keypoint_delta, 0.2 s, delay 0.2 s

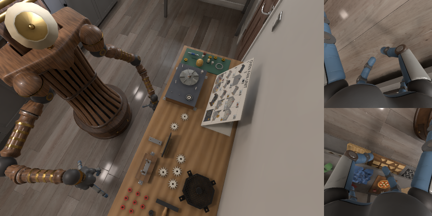R -476 1200 28, 0 100 0, 70 0 72, 44, tips 0 -32 179, 146 0 157, 0 32 179, -146 0 157. L -109 1827 804, 0 100 0, 16 0 99, 28, tips 0 24 179, 146 0 158, 0 -24 179, -146 0 158. Base. Camera 1938, -2 91 41, 100 2 0

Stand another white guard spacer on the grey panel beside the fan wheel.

R500500500503500503497500497t500501500i500500500m500499500r500500500 L507523503502501509499501493t500504500i500500500m500496500r501500500 B500500500
